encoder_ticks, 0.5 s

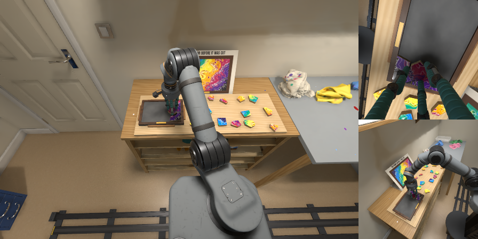R joints -25 7 51 86 -14 51 35, 611 194 77, -1 -1 -100, 50 87 -1, 44. Torso joints 810. Base. Camera 13 167 814, 58 -2 -82, -3 -100 0
1766,2130,2632,3024,1893,2624,2442,44,810,0,0,2048

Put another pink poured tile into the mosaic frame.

1766,2128,2638,3022,1897,2617,2432,38,810,0,0,2048
